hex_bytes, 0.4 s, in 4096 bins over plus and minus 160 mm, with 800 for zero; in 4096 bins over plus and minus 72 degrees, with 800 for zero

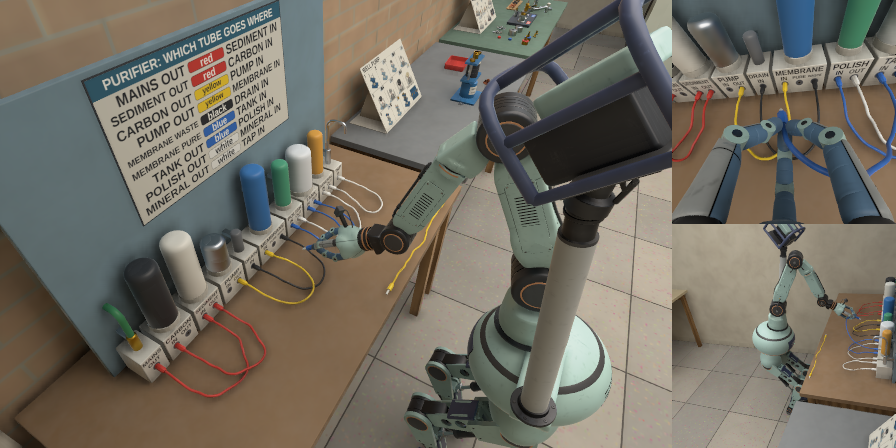R -43 819 793, -78 52 35, 62 55 56, 3, tips 0 -11 147, 7 7 146, -7 5 146. Base. Camera 1766, 0 68 73, 100 0 0

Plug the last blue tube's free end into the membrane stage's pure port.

85A8E7A618C793FAE3FFF800800800800800800800800800800800800
